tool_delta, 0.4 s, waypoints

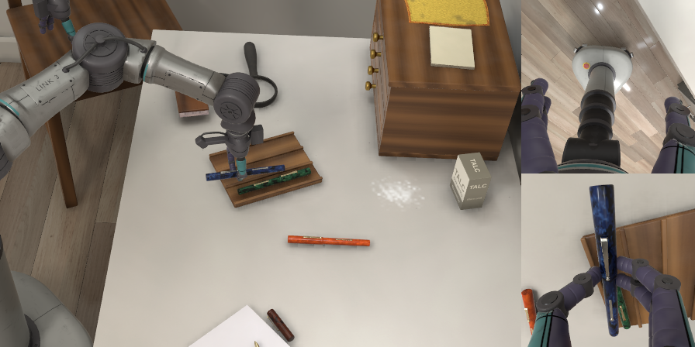R -9 1094 1013, 2 100 0, -24 0 97, 8, tips 0 -9 95, 8 11 96, -8 10 96. L -311 938 1166, 0 100 0, 68 0 -73, 83, tips 0 50 96, 8 -49 97, -8 -49 97. Camera 1156, 2 73 68, 100 -3 0

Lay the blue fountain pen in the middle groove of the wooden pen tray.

R456545519499500482492t500511495i500492497m500492497 L499500500
